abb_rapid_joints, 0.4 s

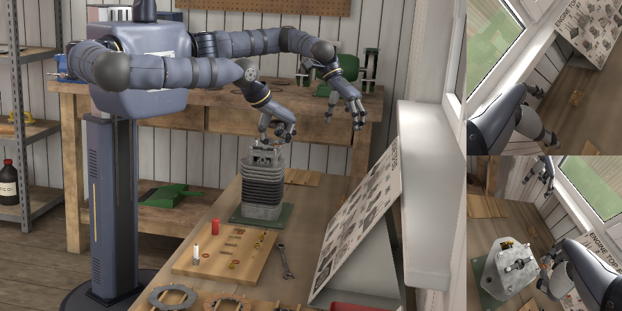R joints 94 29 -94 95 90 -51 6, 553 3 196, 0 0 -100, 49 87 0, 4, tips 17 34 106, 18 61 107, 7 44 63, -10 42 56, -22 42 51. L joints 105 70 -104 109 71 -60 43, 555 332 208, -1 0 -100, -100 4 1, 94, tips 15 8 124, 24 -101 125, 6 -101 125, -10 -41 66, -21 -39 60. Torso joints 636. Base. Camera 1395 -1182 608, -61 74 -29, 76 65 4
T_ROB_R: MoveAbsJ [94.1,29.3,-93.9,94.6,90.1,-50.9,5.8], vmax, fine, tool0;
T_ROB_R: g_MoveTo 4.1;
T_ROB_R: Set_thumb [17.4,33.7,106.2];
T_ROB_R: Set_index [18.0,61.2,107.0];
T_ROB_R: Set_middle [6.7,44.5,63.2];
T_ROB_R: Set_ring [-10.5,42.3,55.8];
T_ROB_R: Set_little [-22.2,41.5,50.6];
T_ROB_L: MoveAbsJ [104.6,70.1,-103.6,109.3,70.7,-59.8,43.2], vmax, fine, tool0;
T_ROB_L: g_MoveTo 93.9;
T_ROB_L: Set_thumb [15.2,7.6,124.4];
T_ROB_L: Set_index [24.2,-101.1,125.3];
T_ROB_L: Set_middle [6.4,-101.5,125.3];
T_ROB_L: Set_ring [-10.2,-40.7,66.4];
T_ROB_L: Set_little [-21.3,-39.4,59.6];
Set_torso [635.6];
Set_base [0.0,0.0,0.0];

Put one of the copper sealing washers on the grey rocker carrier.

T_ROB_R: MoveAbsJ [93.6,29.6,-94.1,95.0,89.4,-50.3,5.4], vmax, fine, tool0;
T_ROB_R: g_MoveTo 0.3;
T_ROB_R: Set_thumb [17.7,37.6,104.6];
T_ROB_R: Set_index [18.1,57.7,105.5];
T_ROB_R: Set_middle [6.7,44.6,63.2];
T_ROB_R: Set_ring [-10.7,42.5,55.7];
T_ROB_R: Set_little [-21.5,41.7,51.4];
T_ROB_L: Set_thumb [15.3,7.1,124.4];
T_ROB_L: Set_index [24.1,-100.8,125.2];
T_ROB_L: Set_middle [6.4,-100.8,125.3];
T_ROB_L: Set_little [-20.8,-39.1,59.3];
